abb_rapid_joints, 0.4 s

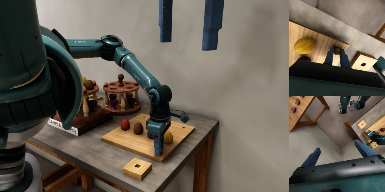R joints 6 134 27 111 -37 98 -146, 298 -291 456, 0 0 -100, 0 100 0, 110. L joints 89 13 -115 90 -91 65 27, 433 22 33, 0 0 -100, -77 -64 0, 20. Torso joints 457. Base. Camera 67 -613 492, 41 85 -33, 90 -44 -1
T_ROB_R: MoveAbsJ [5.7,134.2,27.0,110.7,-36.6,98.1,-146.2], vmax, fine, tool0;
T_ROB_R: g_MoveTo 110.0;
T_ROB_L: MoveAbsJ [89.2,13.1,-115.3,90.2,-90.7,64.8,27.3], vmax, fine, tool0;
T_ROB_L: g_MoveTo 20.2;
Set_torso [457.4];
Set_base [0.0,0.0,0.0];

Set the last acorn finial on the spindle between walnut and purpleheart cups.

T_ROB_L: MoveAbsJ [90.8,14.7,-114.6,92.0,-89.9,65.9,27.0], vmax, fine, tool0;
T_ROB_L: g_MoveTo 9.8;
Set_base [-0.1,0.1,0.0];
